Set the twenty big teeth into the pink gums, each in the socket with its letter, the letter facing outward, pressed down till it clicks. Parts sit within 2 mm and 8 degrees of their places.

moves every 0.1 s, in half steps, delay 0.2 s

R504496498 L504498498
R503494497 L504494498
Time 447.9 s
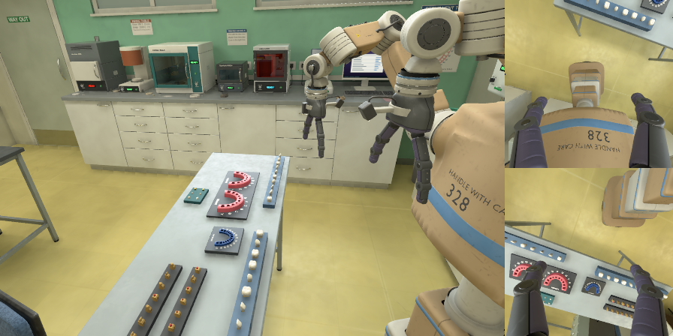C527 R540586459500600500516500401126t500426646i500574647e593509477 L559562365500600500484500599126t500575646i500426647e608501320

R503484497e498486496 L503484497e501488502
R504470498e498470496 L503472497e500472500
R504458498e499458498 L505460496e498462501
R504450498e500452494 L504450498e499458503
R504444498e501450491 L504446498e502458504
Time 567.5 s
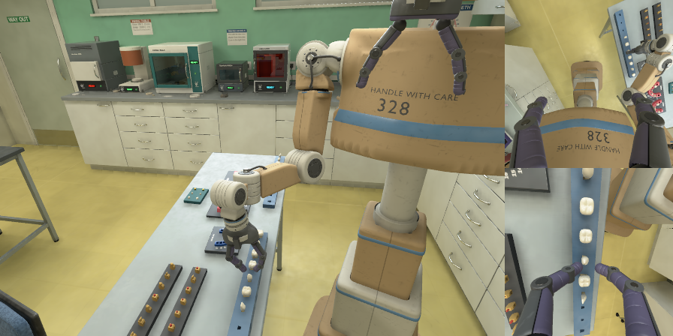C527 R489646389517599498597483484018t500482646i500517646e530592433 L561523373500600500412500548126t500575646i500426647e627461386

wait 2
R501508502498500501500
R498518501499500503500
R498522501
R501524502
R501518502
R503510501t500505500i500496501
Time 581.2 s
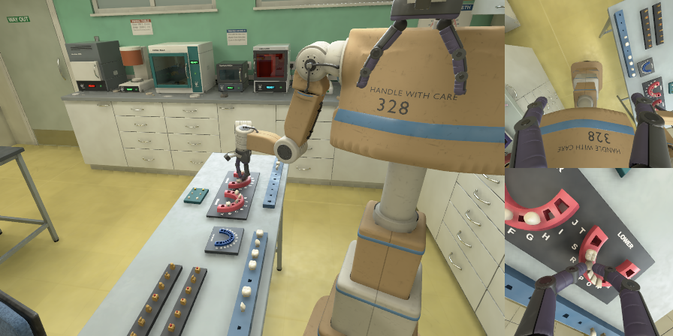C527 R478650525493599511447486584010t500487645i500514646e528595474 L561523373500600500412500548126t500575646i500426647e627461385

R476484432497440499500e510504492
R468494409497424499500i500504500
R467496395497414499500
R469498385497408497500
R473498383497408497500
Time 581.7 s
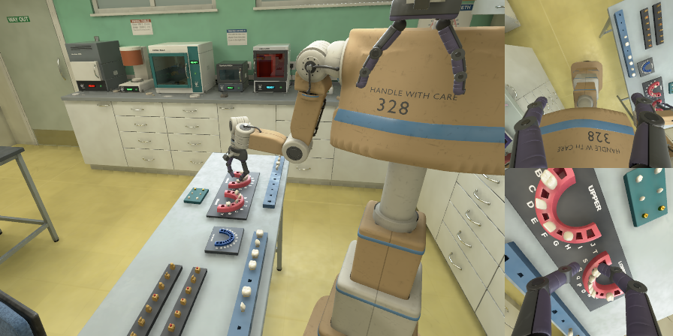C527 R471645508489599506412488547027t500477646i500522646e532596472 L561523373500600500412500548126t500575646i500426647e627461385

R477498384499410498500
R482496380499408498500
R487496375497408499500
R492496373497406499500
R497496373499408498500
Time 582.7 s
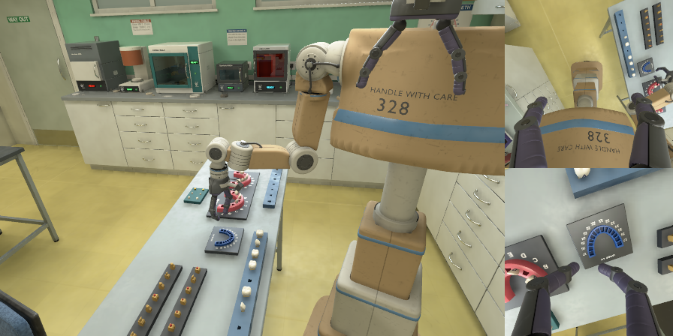C527 R464645441498600494467494406028t500477646i500522646e531597456 L561523373500600500412500548126t500575646i500426647e627461385

R531498377500410500500
R534498375500408500500
R540496379500408500500
R546496381498408501500
R546496394498416501500
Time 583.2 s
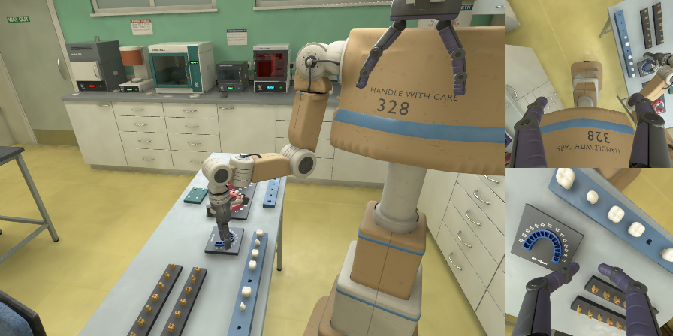C527 R471645408502600497550496413028t500477646i500522646e526595445 L561523373500600500412500548126t500575646i500426647e627461385

R546496407498424501500
R540496425498436501500
R532498443498452501500
R525500461500466500500
R518500475500476500500
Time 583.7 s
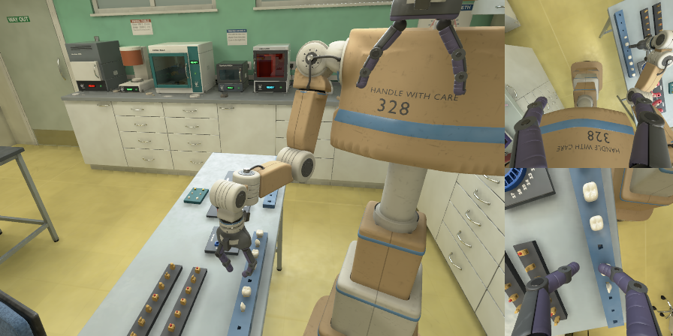C527 R482645383503600499594497466028t500477646i500522646e524591434 L561523373500600500412500548126t500575646i500426647e627461386

R511498485498486501500
R508498492497492499500
R506498498
hold
hold
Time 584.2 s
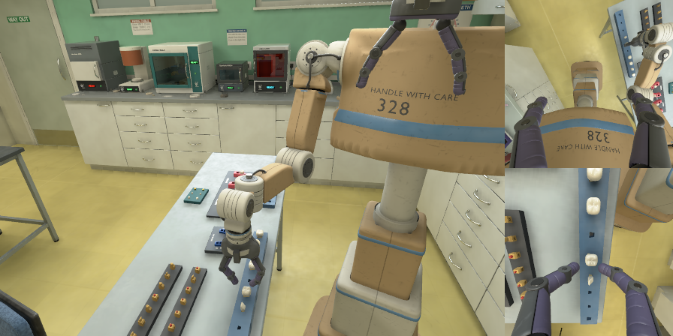C527 R485646377503600500598497482028t500477646i500522646e524590432 L561523373500600500412500548126t500575646i500426647e627461386

R508506499501498502500
R513518499501496502500
R511524500
R507524501
R503516501
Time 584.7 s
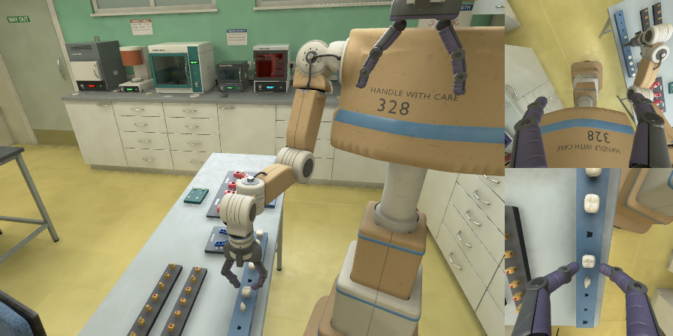C527 R487650377503600500599498484028t500477646i500522646e523591432 L561523373500600500412500548126t500575646i500426647e627461385

R503510501t500504500i500496500
hold
R503498501t500504500i500496500
Rt500504500i500496500
Rt500499500i500496500
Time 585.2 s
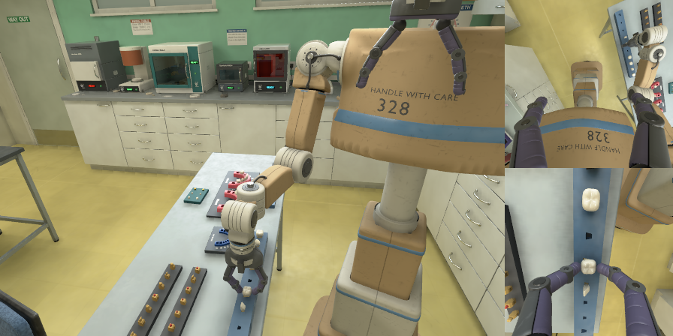C527 R487653377503600500599498484021t500481646i500519646e523591433 L561523373500600500412500548126t500575646i500426647e627461385

Rt500504498i500494498
Rt500515494i500479491
Rt500526487i500467481
R503494501t500528486i500463478
R503482501i500463478
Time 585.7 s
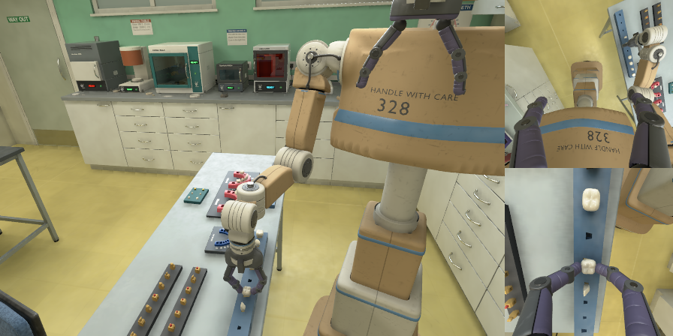C527 R487653377503600500599498484016t500483645i500516646e523591433 L561523373500600500412500548126t500575646i500426647e627461385

R501468502
R491456510500504500500
R477452523500510500500
R456458540500520500500
R439470556500528500500
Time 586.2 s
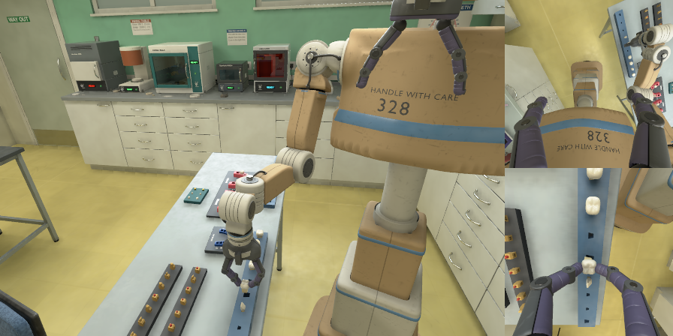C527 R484645379502600499598498481015t500484645i500516645e524591433 L561523373500600500412500548126t500575646i500426647e627461385

R426484577500534500500
R420492594503540501500
R422496604503542501500
R427496611501544502500
R440496614501544502500
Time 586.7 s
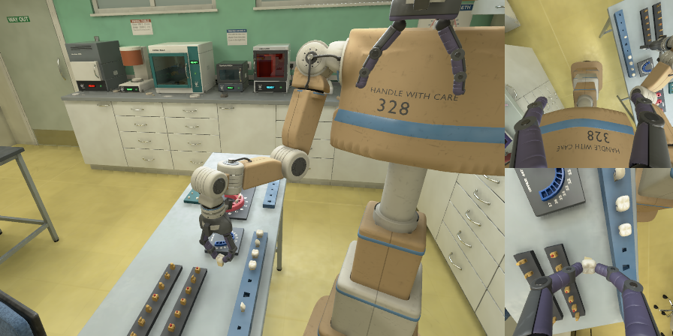C527 R464641400503600499587497450015t500484645i500516645e519591438 L560523373500600500412500548126t500575646i500426647e627461385

R448496619501544502500
R459496619503542501500
R466496625503542501500
R476496625502542499500e492502547
R485496624500542500500
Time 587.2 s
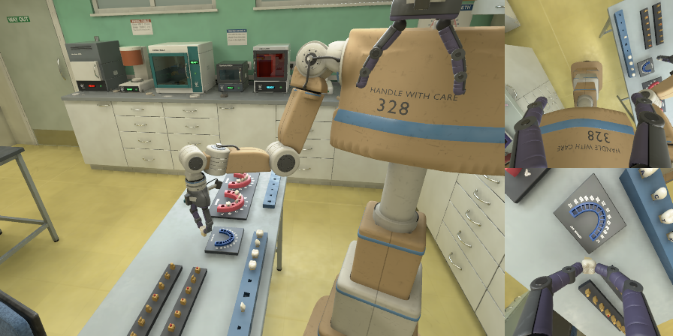C527 R450641432502600498560497420015t500484645i500516645e515592448 L561523373500600500412500548126t500575646i500426647e627461385

R494496626503542501500
R504498624503542501500
R513496625503542501500
R521496623503542501500
R532496623502544499500
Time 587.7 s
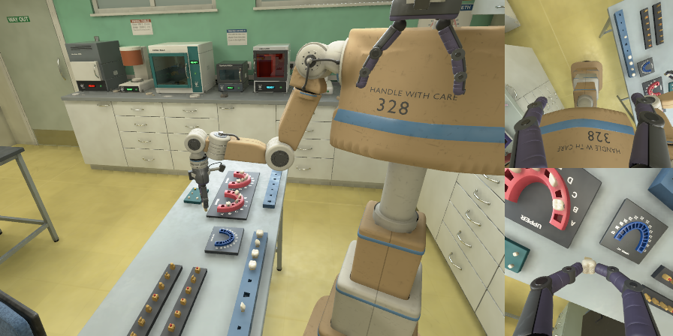C527 R449641466500600497524497403015t500484645i500516645e515593459 L561523373500600500412500548126t500575646i500426647e627460385

R539498618502544499500
R543498603502538499500
R544498590502534499500
R542500574502530499500
R537504556503522501500
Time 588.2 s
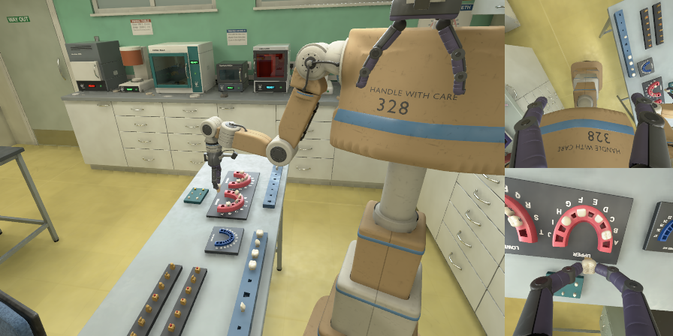C527 R458641495499600496487496401015t500484645i500516645e519594467 L561523373500600500412500548126t500575646i500426647e627461385

R530508540503516501500
R520512526502512499500
R513510516
R508506510500502500500
R506502504500502500500
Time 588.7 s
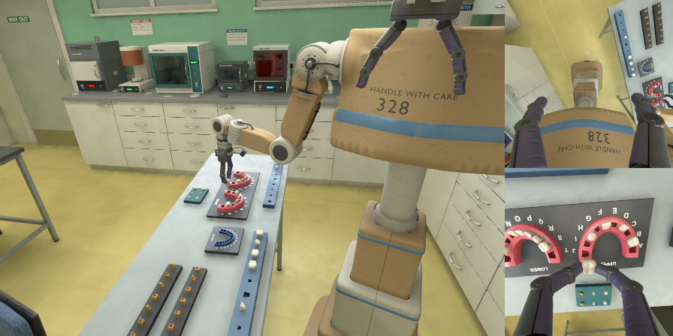C527 R464644505499600497473497404015t500484645i500516645e521594470 L561523373500600500412500548126t500575646i500426647e627461385

hold
R503498501
hold
hold
hold
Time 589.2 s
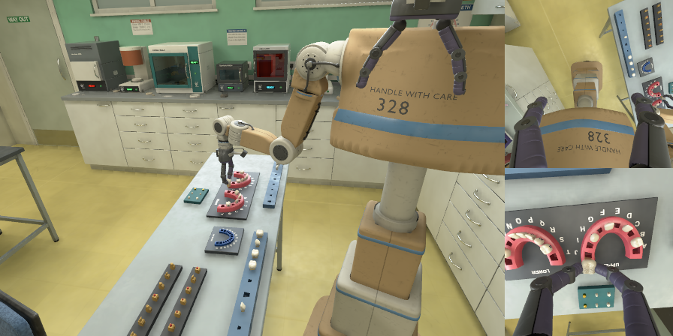C527 R465645506499600497472497404015t500484645i500516645e521594470 L561523373500600500412500548126t500575646i500426647e627461385

R503504501496496502500
R503512501494494502500
R504518500496496502500
R504518500498498501500
R504514500
R503506501
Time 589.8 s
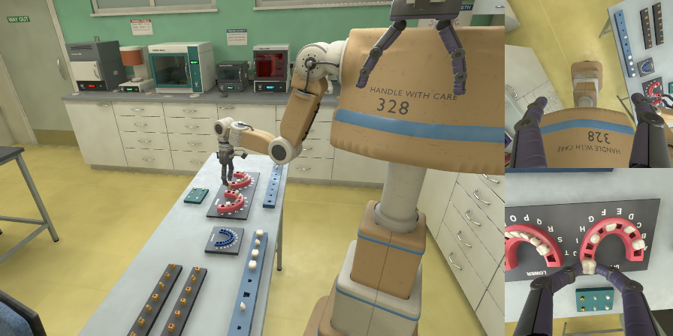C527 R465648506498600495475494403015t500484645i500516645e521594469 L561523373500600500412500548126t500575646i500426647e627461385

hold
R503498501
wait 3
R502498499
R499502498498500501500
R500506500
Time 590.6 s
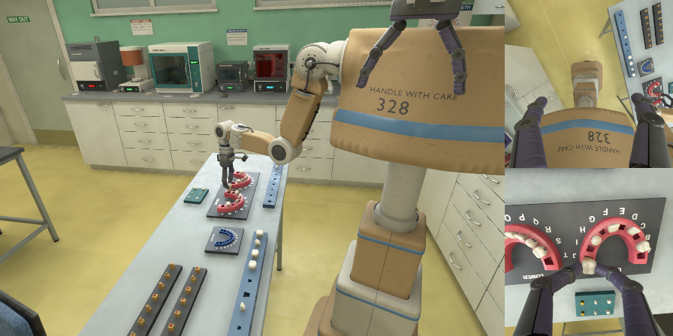C527 R465650506498600494475494403015t500484645i500516645e521594469 L561523373500600500412500548126t500575646i500426647e627461385

R501510502
R501514502
R503518501
R504520500
R504522498
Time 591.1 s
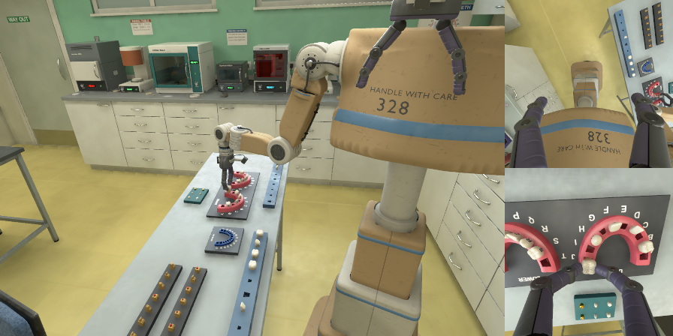C527 R464653506498600494475493403015t500484645i500516645e520594469 L561523373500600500412500548126t500575646i500426647e627461385

R504520498
R504524498
R504524498
R504520498
R504510498
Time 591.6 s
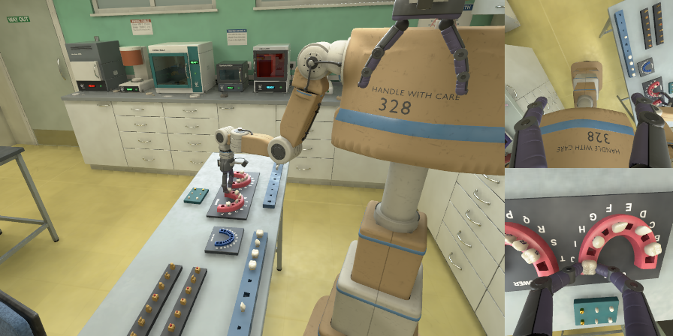C527 R464656506497600494475494403015t500485644i500517645e519594469 L561523373500600500412500548126t500575646i500426647e626461385

R504498498
R504492498
R504490498
R504490498
hold
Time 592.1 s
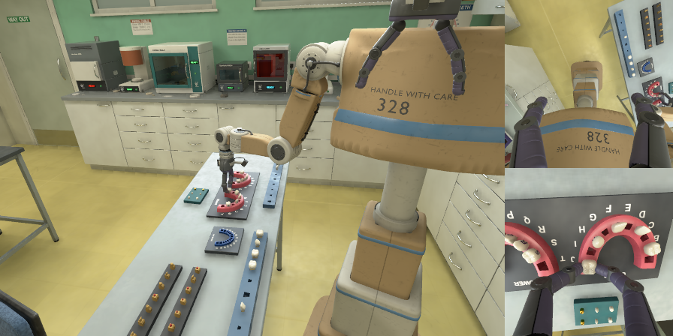C527 R464655506498600494475493403015t500484645i500516645e520594468 L560523373500600500412500548126t500575646i500426647e627461385

hold
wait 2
R503494501t500514494i500480491
Rt500501500i500499500
R503482501t500498500i500502500
R502468499t500496500i500504500
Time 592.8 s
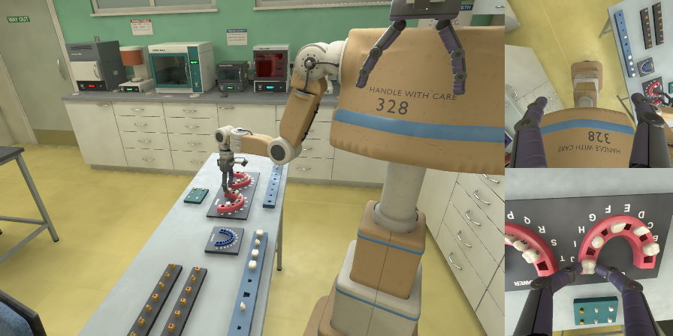C527 R464655506498600494475493403016t500483645i500516646e520594468 L561523373500600500412500548126t500575646i500426647e627460385

R496458491500496500500
R484454478498490501500t500499501i500501501
R470464460496482502500t500507498i500490497
R460482441496474500500t500503500i500497500
R453492420496468500500t500507498i500489497
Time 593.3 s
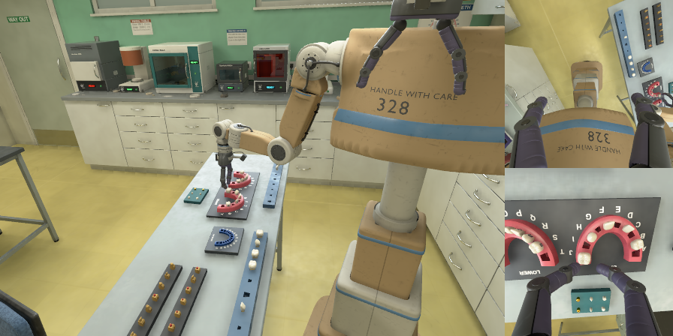C527 R462646502498600493480493402022t500480646i500519646e518594467 L561523373500600500412500548126t500575646i500426647e627461385

R449496404496464500500t500515494i500478490
R452496396494462500500t500503500i500495499
R459496391494462500500t500494503i500510504
R468496388494462500500
R475496385494462500500
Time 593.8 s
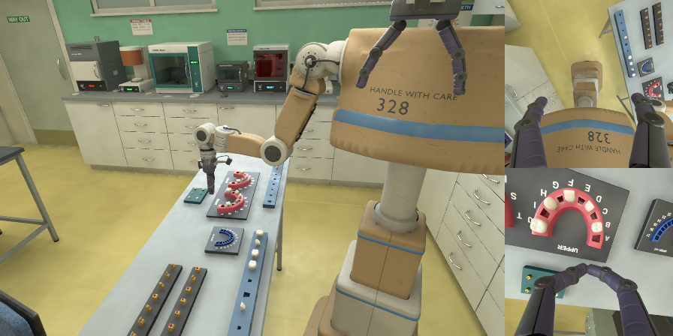C527 R448645478502599490512489401000t500489643i500505642e511592460 L560523373500600500412500548126t500575646i500426647e627461385

R484496379494462500500
R491496380493462499500
R500496376493462499500
R508496375495462498500
R518496373495462498500
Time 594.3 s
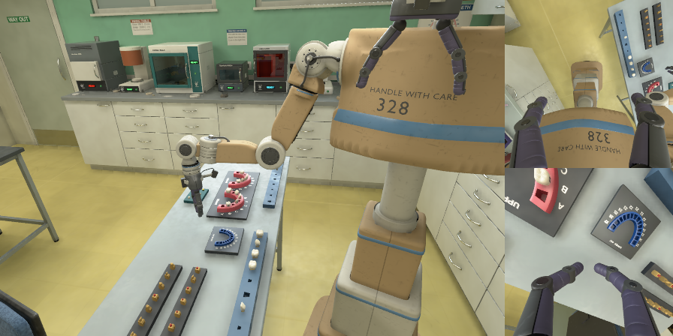C527 R443645446507599487545485412016t500483646i500516646e507589450 L561523373500600500412500548126t500575646i500426647e627460385

R525496374495462498500
R537496376495462498500
R546496377494462496500
R554496382494462496500
R562496383494462496500
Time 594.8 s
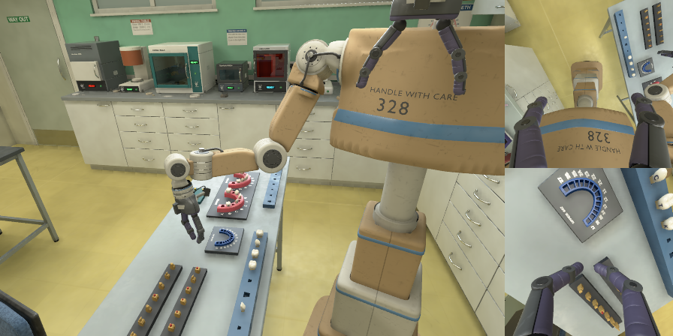C527 R449645412515598488573481434016t500483646i500516646e506586437 L561523373500600500412500548126t500575646i500426647e627460385

R570496388497462497500
R580496391496462495500
R582496405496466495500
R577496420497470497500
R568496435497474497500
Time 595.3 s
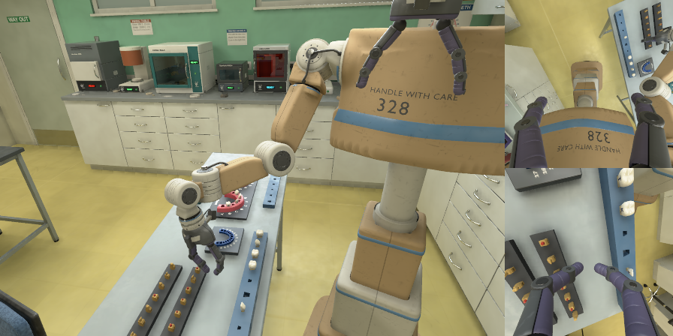C527 R467645381522597492590476464016t500483646i500516646e510582424 L561523373500600500412500548126t500575646i500426647e627460385

R557496450498480496500e516488471
R544498466499486498500e513492479
R532498478499490498500
R519496488
R513496495498496501500
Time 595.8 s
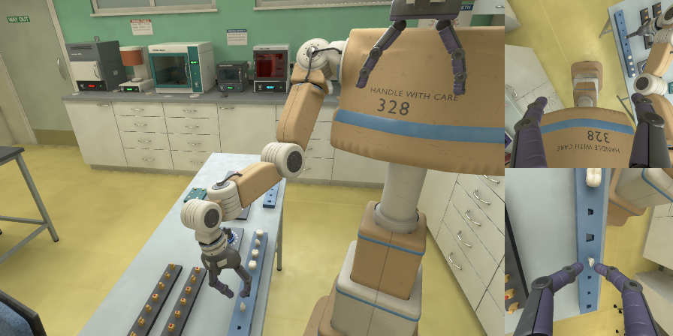C527 R482645367526597496595474482016t500483646i500516646e514579418 L561523373500600500412500548126t500575646i500426647e627461386

R508498499
hold
hold
hold
R503506503
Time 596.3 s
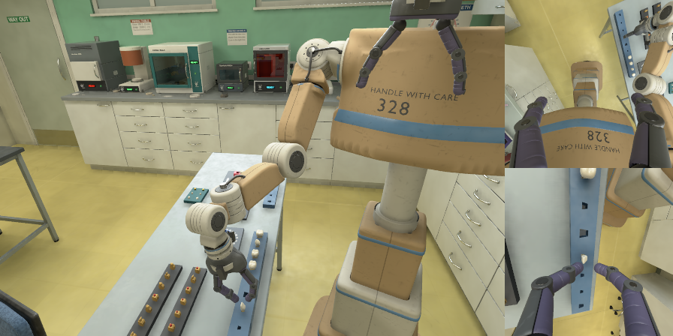C527 R484646365526596496595474485016t500483646i500516646e515579418 L561523373500600500412500548126t500575646i500426647e627461386

R502516506502502499500
R502524506
R501524502
R503516501
R503508501t500505500i500495500
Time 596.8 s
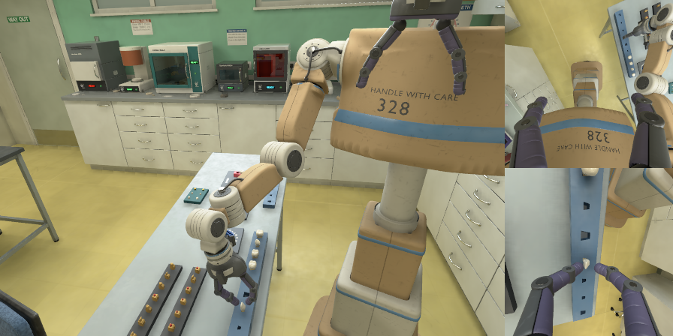C527 R484651366527596496595473484016t500483646i500516646e512578418 L561523373500600500412500548126t500575646i500426647e627461386

hold
Rt500505500i500495500
Rt500505500i500495500
Rt500505500i500495500
Rt500501499i500498499
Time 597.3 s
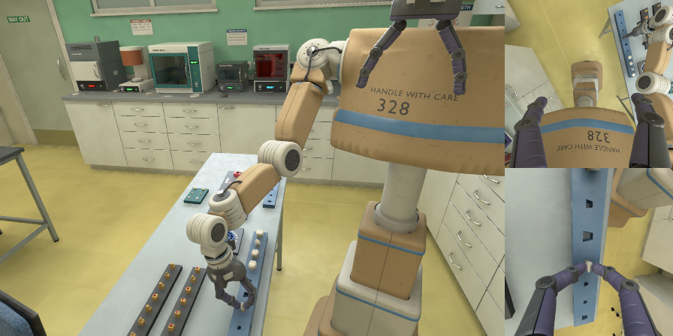C527 R484652366526596496595473484005t500489646i500511647e512578418 L561523373500600500412500548126t500575646i500426647e627461386

Rt500510495i500483492
Rt500520488i500469481
Rt500527483i500462473
R503482503t500526484i500464475
R502466504i500464475
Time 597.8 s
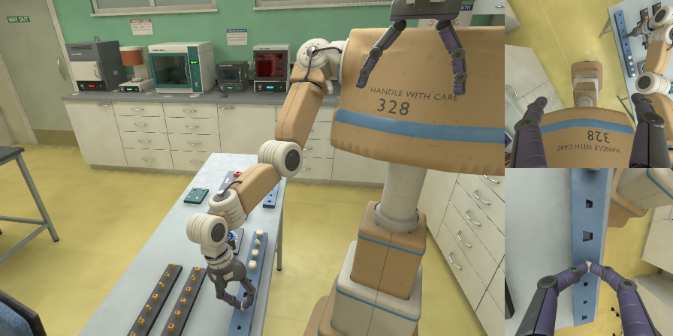C527 R484652366526596496595473484000t500492645i500508646e512578418 L561523373500600500412500548126t500575646i500426647e627461386

R491456510500504500500
R478454520500512500500t500525485
R457460537500520500500
R438470554500528500500
R422484572502536499500
